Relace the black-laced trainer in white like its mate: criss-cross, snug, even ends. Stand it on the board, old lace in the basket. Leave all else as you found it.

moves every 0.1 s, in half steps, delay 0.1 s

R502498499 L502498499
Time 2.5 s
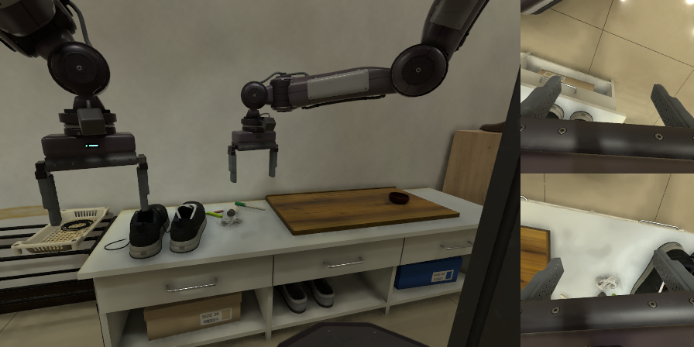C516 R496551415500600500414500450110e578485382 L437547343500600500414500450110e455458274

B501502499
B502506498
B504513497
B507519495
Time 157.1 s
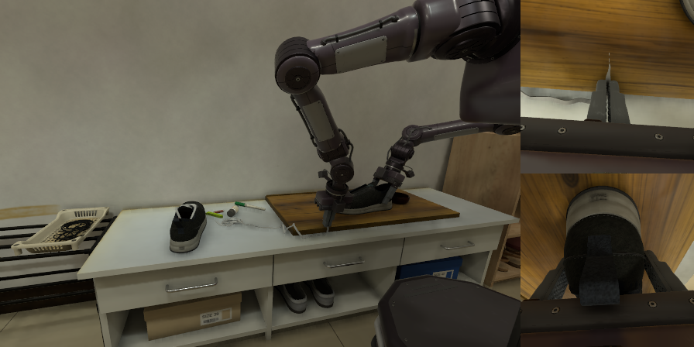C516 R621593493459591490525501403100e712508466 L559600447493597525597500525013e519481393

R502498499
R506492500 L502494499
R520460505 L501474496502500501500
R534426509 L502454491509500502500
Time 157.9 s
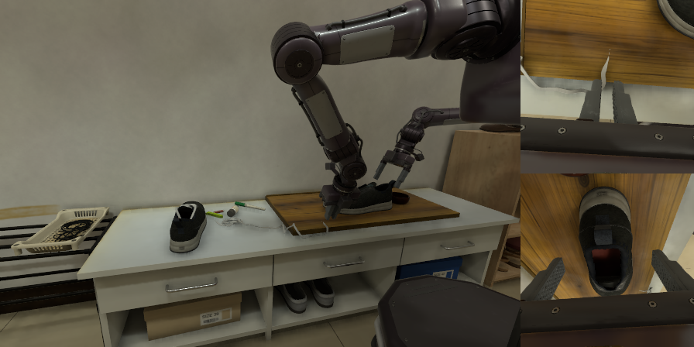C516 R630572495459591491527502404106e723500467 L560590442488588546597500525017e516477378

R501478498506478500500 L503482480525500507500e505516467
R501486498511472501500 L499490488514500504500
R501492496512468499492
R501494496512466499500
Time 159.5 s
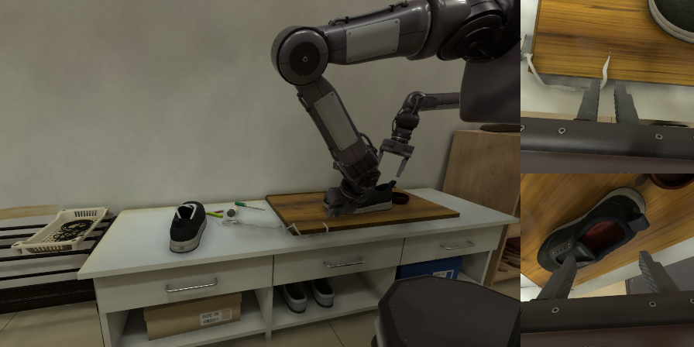C516 R627565492472595490593525474071e715489475 L560588440486582556597500525017e517479374

R499494496512468499496
R497494497512466499500
R495496497513466500496
R498498499513468500500
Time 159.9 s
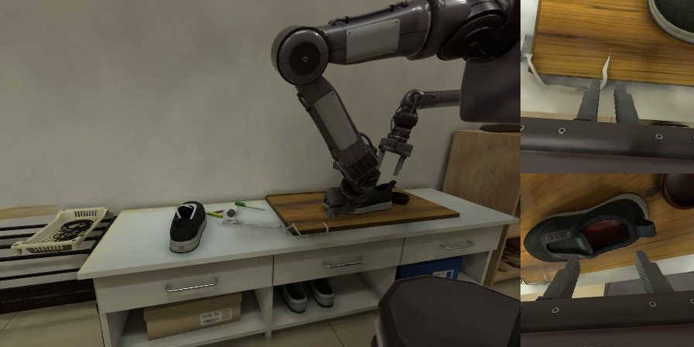C516 R627564492475596492597525501063e713486476 L560588440486582556597500525017e517479374

R498498499513468500496
R498498499511468501500
R496498499512468505495
R494498500515470510500
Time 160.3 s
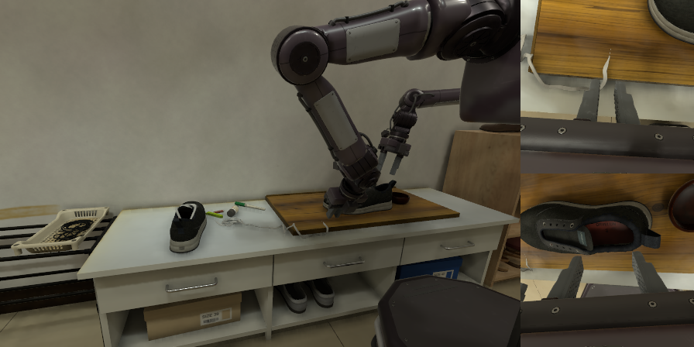C516 R625564492475597494593525528054e713485477 L560588440486582556597500525017e517479374

R494500500515472514495
R494500500515472516500
R494500500515472516495
R494500500515472514500
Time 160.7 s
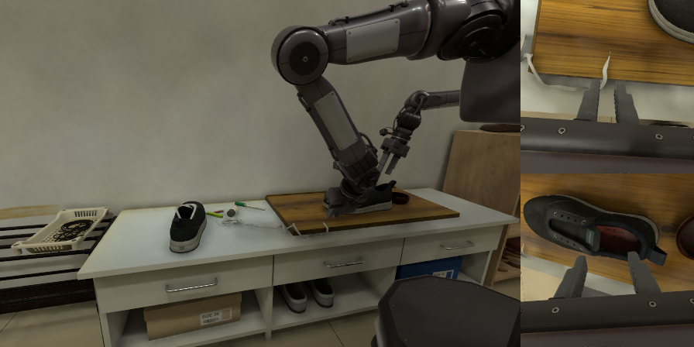C516 R624564492465594499581531550044e719485475 L560588440486582556597500525017e517479374

R494502500515472514495
R494502500515472514500
R493502498515472516495
R494502500515472516500
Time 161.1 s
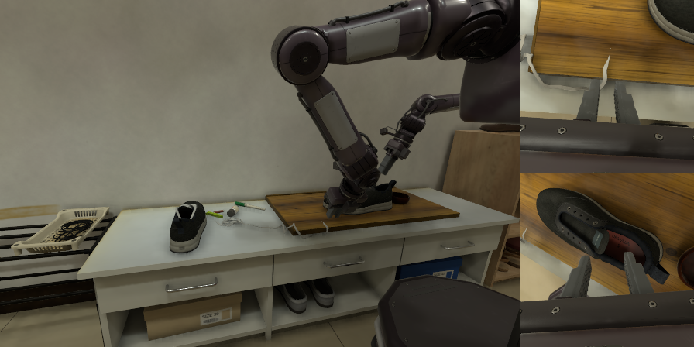C516 R622564492455589501564532570034e724486473 L560588440486582556597500525017e517479374

R494502500513472515495
R494502500513472515500
R494504500515472514495
R495504497515472516500
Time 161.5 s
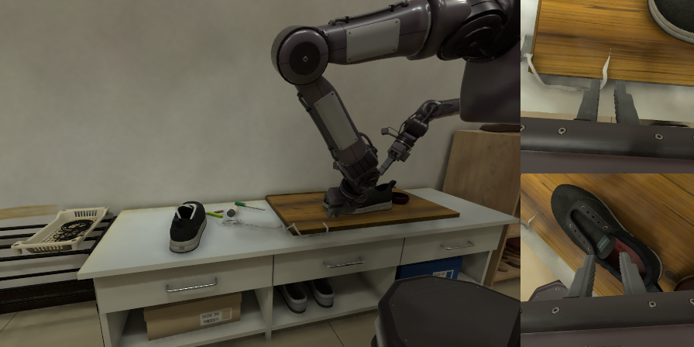C516 R620565492445584499544529585024e727487472 L560588440486582556597500525017e517479374

R493504498515470516495
R493504498515470514500
R496504499515472514496
R496504499515472514500
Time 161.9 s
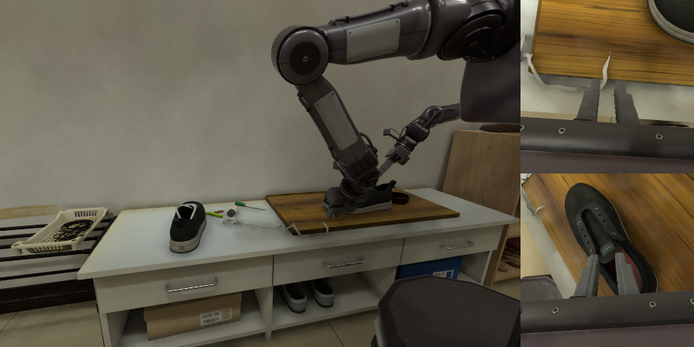C516 R619567492437577495520523595015e729488470 L560588440486582556597500525017e517479374

R495504497515472514495
R493502498515472516500
R495504497515472516497
R495504497515472514500
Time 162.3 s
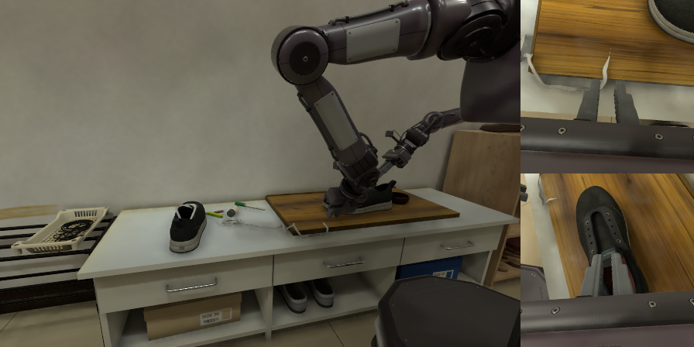C516 R617568492430570489496512599004e729489470 L560588440486582556597500525017e517479374

R495504497515472514495
R495504497515472514500
R497502497512478511500
hold
